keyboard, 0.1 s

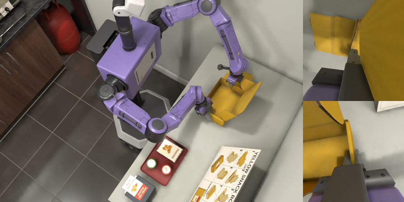R 216 1496 546, 44 84 -33, -58 -2 -81, 13. L 345 1453 727, 0 100 0, -58 0 -82, 0. Base. Camera 1531, -7 91 40, 100 8 0

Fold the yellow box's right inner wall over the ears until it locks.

R> x5 L> f2 z5
